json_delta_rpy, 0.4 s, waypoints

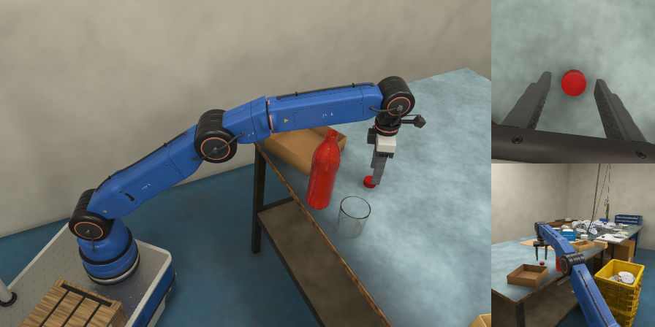R 590 -947 51, 2 -6 -100, -99 -15 -1, 61. Camera -344 -860 856, 69 25 -68, 36 -93 1

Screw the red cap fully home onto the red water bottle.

{"arm": {"position": {"x": -2.7, "y": 6.1, "z": -34.9}, "rotation": {"roll": 4.0, "pitch": 1.2, "yaw": 0.1}}}
